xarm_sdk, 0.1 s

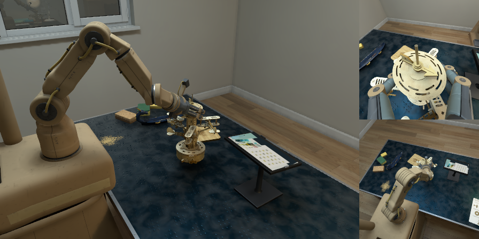R 498 -53 974, 78 27 -56, 33 -94 0, 61, tips 0 -38 122, 10 38 123, -10 36 124. Camera -6 -786 1399, 47 76 -46, 85 -53 -1
arm.set_servo_cartesian([497.5, -53.4, 973.9, 179.7, -56.1, 19.7])
arm.set_gripper_position(489)
arm.move_thumb(0.0, -38.0, 122.3)
arm.move_index(9.7, 38.4, 123.4)
arm.move_middle(-9.7, 36.3, 123.5)

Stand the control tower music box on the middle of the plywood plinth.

arm.set_servo_cartesian([538.4, -14.9, 975.9, 180.3, -56.7, 20.6])
arm.set_gripper_position(368)
arm.move_thumb(0.0, -34.4, 122.3)
arm.move_index(9.7, 35.8, 123.4)
arm.move_middle(-9.7, 32.2, 123.2)
